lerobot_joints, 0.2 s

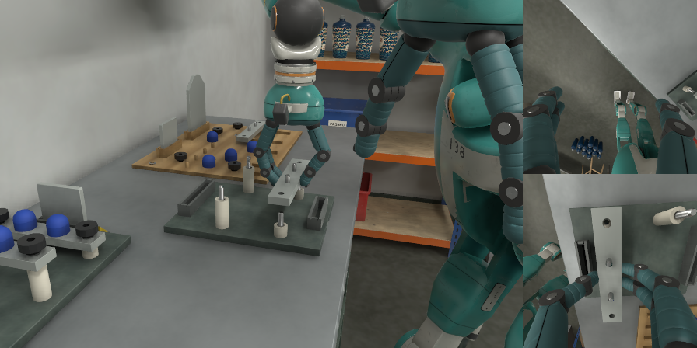R joints 119 59 -100 115 103 -69 116, 422 -119 929, -1 -1 -100, 76 -64 0, 27, tips 0 -22 145, 12 22 146, -12 22 146. L joints 134 69 -106 92 -61 84 -47, 508 232 1076, 0 0 -100, 0 -100 0, 126, tips 0 75 145, 12 -74 147, -12 -74 147. Torso joints 449. Base. Camera 736 435 1180, -40 -84 -36, -91 42 2
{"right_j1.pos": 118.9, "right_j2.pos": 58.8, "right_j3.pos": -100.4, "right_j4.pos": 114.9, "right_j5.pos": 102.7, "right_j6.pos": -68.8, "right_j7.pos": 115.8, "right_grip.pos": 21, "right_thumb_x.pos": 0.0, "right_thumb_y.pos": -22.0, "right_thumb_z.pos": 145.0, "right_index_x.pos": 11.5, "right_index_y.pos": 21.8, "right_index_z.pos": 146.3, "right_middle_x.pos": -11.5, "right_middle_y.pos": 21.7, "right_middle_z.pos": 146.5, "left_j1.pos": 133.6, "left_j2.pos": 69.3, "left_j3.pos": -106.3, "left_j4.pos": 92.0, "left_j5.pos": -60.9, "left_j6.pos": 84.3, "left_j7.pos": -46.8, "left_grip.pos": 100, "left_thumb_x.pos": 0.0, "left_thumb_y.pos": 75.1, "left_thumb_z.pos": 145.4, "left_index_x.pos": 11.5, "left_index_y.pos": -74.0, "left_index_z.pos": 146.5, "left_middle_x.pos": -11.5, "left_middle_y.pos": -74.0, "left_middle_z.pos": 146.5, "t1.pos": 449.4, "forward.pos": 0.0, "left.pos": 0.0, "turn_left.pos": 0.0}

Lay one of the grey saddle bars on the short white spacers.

{"right_j1.pos": 118.6, "right_j2.pos": 58.0, "right_j3.pos": -100.2, "right_j4.pos": 114.2, "right_j5.pos": 102.5, "right_j6.pos": -68.6, "right_j7.pos": 115.9, "right_grip.pos": 9, "right_thumb_x.pos": 0.0, "right_thumb_y.pos": -8.0, "right_thumb_z.pos": 140.0, "right_index_x.pos": 11.5, "right_index_y.pos": 9.8, "right_index_z.pos": 142.3, "right_middle_x.pos": -11.5, "right_middle_y.pos": 9.7, "right_middle_z.pos": 142.5, "left_j1.pos": 133.6, "left_j2.pos": 69.3, "left_j3.pos": -106.3, "left_j4.pos": 92.1, "left_j5.pos": -60.9, "left_j6.pos": 84.2, "left_j7.pos": -46.8, "left_grip.pos": 100, "left_thumb_x.pos": 0.0, "left_thumb_y.pos": 75.1, "left_thumb_z.pos": 145.4, "left_index_x.pos": 11.5, "left_index_y.pos": -74.0, "left_index_z.pos": 146.6, "left_middle_x.pos": -11.5, "left_middle_y.pos": -74.0, "left_middle_z.pos": 146.5, "t1.pos": 449.4, "forward.pos": 0.1, "left.pos": -0.1, "turn_left.pos": 0.0}
